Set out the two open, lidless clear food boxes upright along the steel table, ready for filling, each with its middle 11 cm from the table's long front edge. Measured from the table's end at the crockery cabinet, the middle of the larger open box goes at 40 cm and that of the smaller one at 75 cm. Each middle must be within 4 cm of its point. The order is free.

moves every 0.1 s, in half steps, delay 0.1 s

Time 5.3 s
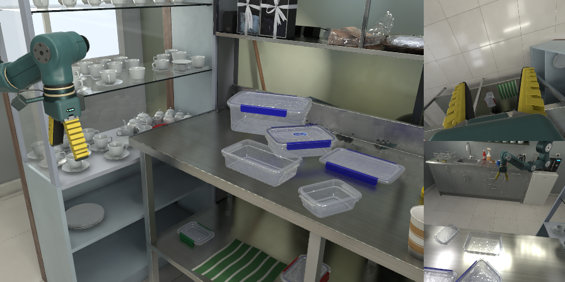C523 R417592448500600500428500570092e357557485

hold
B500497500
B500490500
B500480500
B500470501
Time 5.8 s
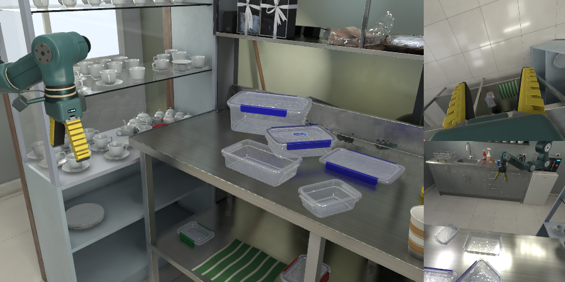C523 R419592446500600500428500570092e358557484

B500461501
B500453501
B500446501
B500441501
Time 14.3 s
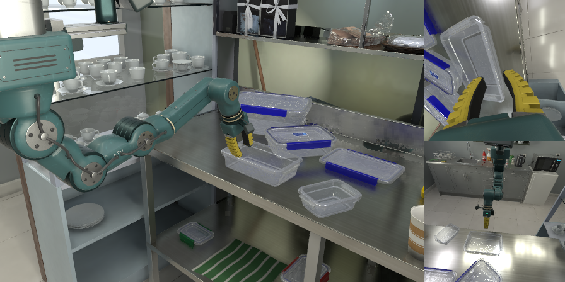C523 R526626531528591529436541434039e451592471

hold
R500502500
hold
R504510503
R510528506
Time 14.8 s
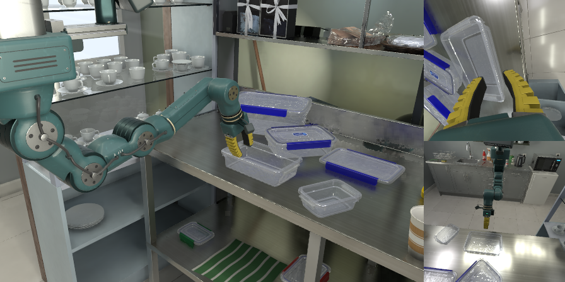C523 R526626531529591529436541434039e451592471

R514546509
R517556511
R518556513
R516550514
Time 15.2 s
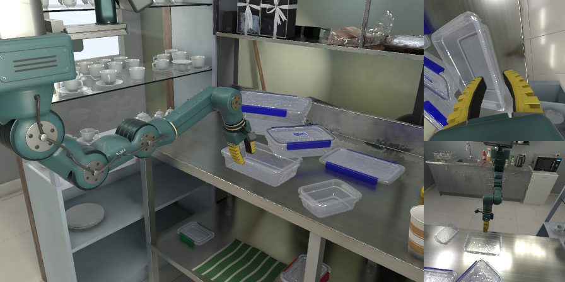C523 R529635533528592529436540434039e453593472

R513542511
R509532509
R506520508
hold
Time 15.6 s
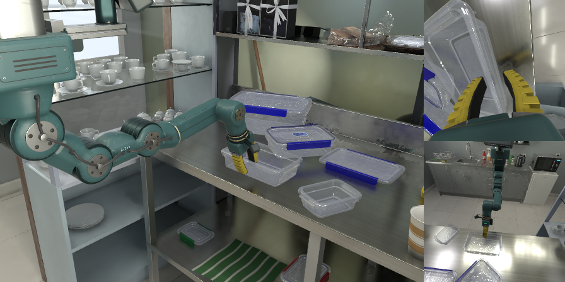C523 R532644535528591529436540434039e455593474

hold
R499500498500500500461
hold
hold
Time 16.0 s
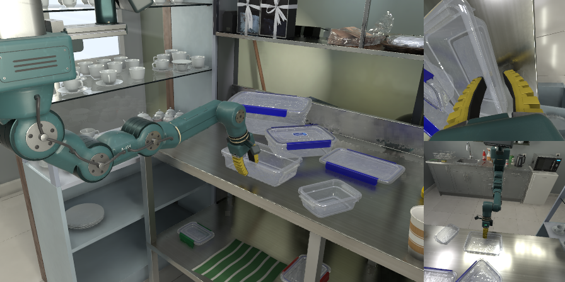C523 R532645536528591529436541434038e455593475

hold
hold
hold
R500500500
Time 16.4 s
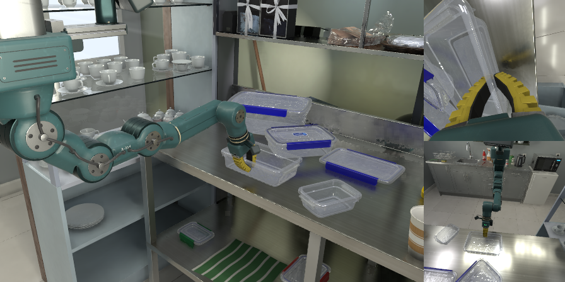C523 R532645536528591529436541434002e455593474

R497482504
R493462508
R485454515
R478464518
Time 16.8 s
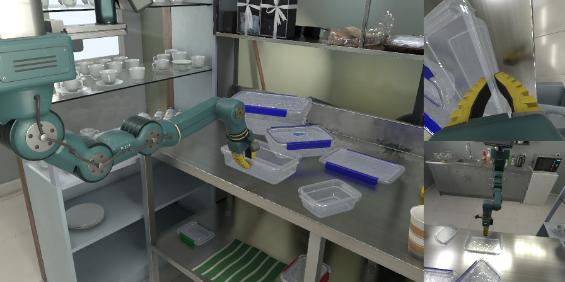C523 R531641536528591529436540434001e455592475

R483482511
hold
hold
hold
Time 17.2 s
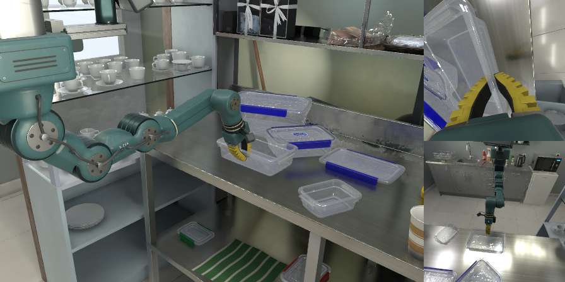C523 R528637538528592529436540434001e453591476

hold
hold
R478500518
R455500535498500501500
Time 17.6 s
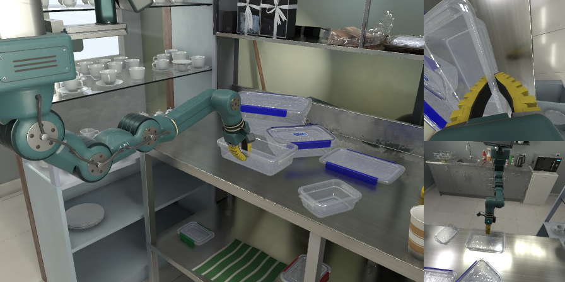C523 R528637538528592529436540434001e453591476

R436500550
R429500555496500502500
R424500558497500504500
R425498560497500504500
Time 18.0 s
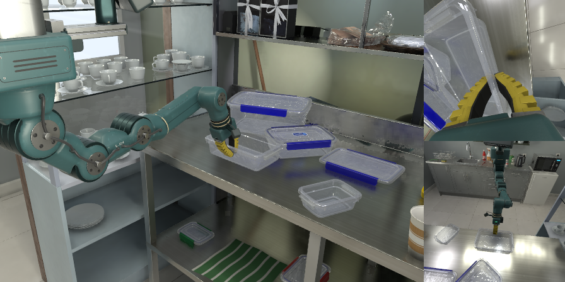C523 R515637548527592527436538434001e447591480

R424498558
R426500557498500501500
R435508548496500502500
R449514540
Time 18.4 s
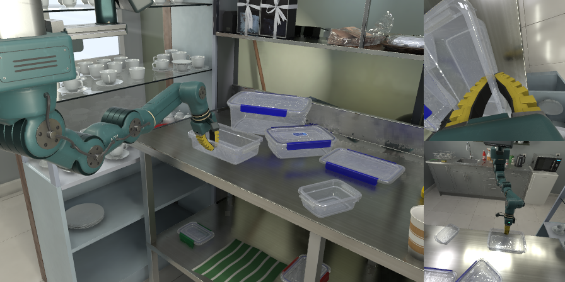C523 R498637561526593525435536433001e439589487

R468520526e487506514
R482528514e493512508
R492530506
R497526504
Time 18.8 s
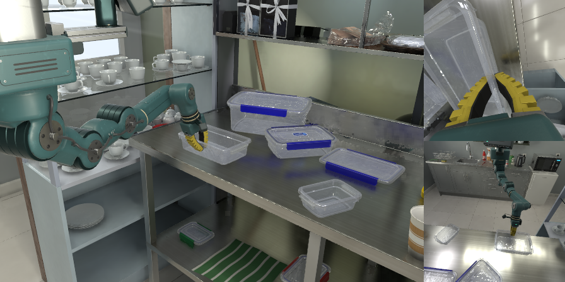C523 R490642567525594524435534433001e435589490

R500518500
hold
hold
R500502500498500501532
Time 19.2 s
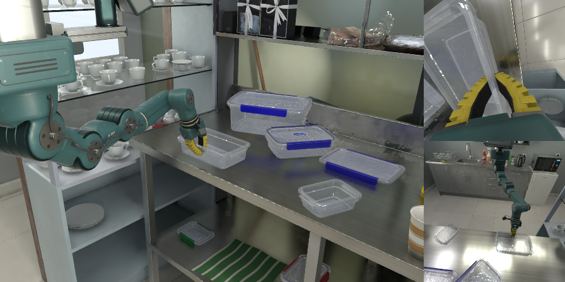C523 R490645567525594524435535433001e435590490

hold
hold
hold
hold
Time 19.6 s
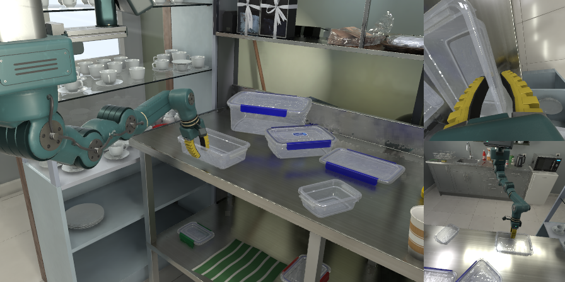C523 R490645567525594523434534432035e435589491

hold
R500494500
R494470492
R489444483
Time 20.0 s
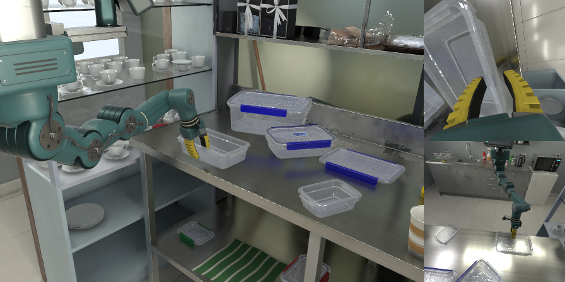C523 R490645567525594523435534433039e435589491

R492430468499502498500
R504428453498504496500
R531454434497508495500
R556482421495510494500
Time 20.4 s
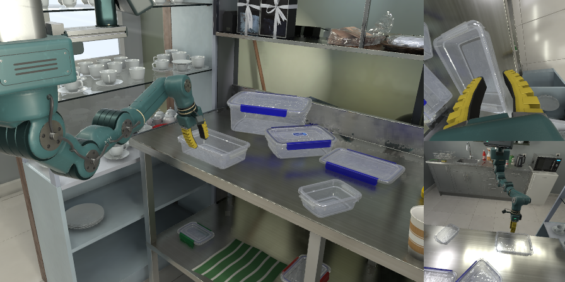C523 R489631561527593524434536433039e433591486

R566496416494510492500
R569498416495510491500
R567500417494512492500
R568498419494512492500
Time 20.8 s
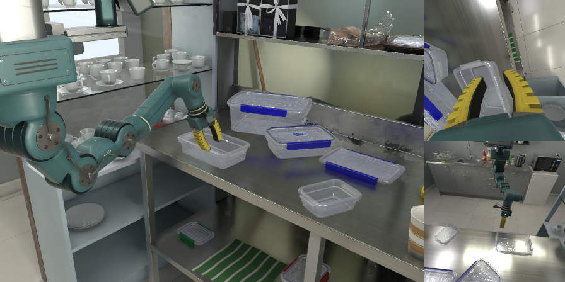C523 R502628543534592519432538437039e437597477

R568498419495510491500
R567500417494510489500
R566500418494512489500
R566496420495512491500
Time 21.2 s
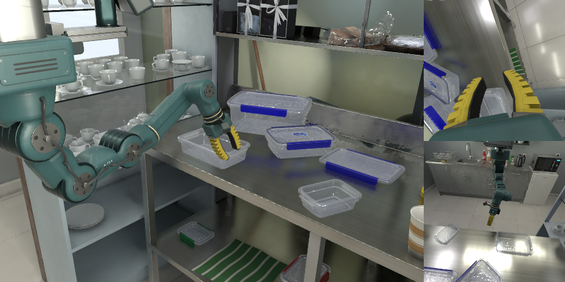C523 R517628525541590513430540442039e442600470

R568498419495510491500
R568498419495510491500
R566498420495512491500
R566498420494512489500
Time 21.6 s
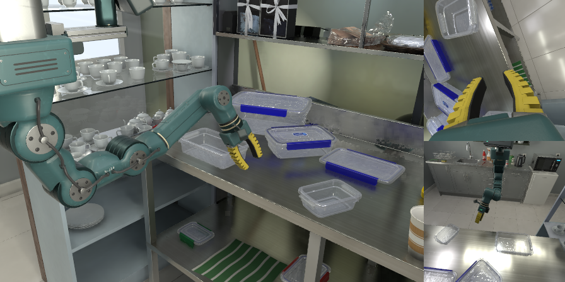C523 R532627508548588506428543446039e447602464

R566498420496510488500
R566498418497510490500
R566498418495510491500
R564498424495510491500
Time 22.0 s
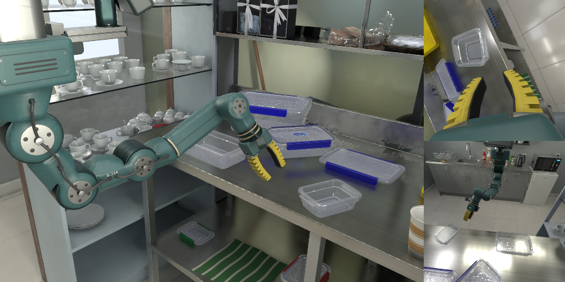C523 R547627490554584500427547451039e453603459

R550496440496508493500
R534498457497506495500
R518498479
R505500493499502498500
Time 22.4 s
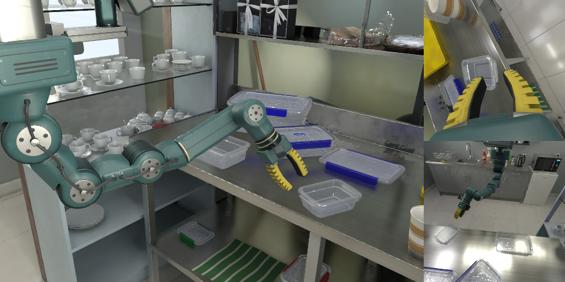C523 R558626476558582494426549454039e459602455

hold
hold
hold
hold
hold
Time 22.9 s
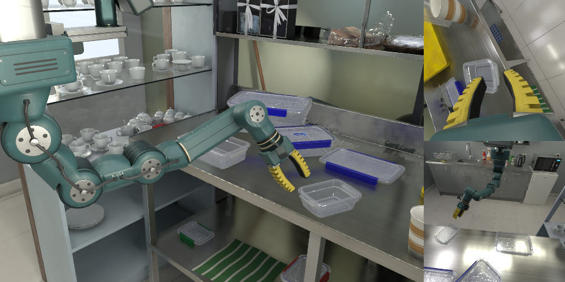C523 R559626475558581494426550454039e459602454

R499500503
hold
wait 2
R512522505
R526544511501500497500
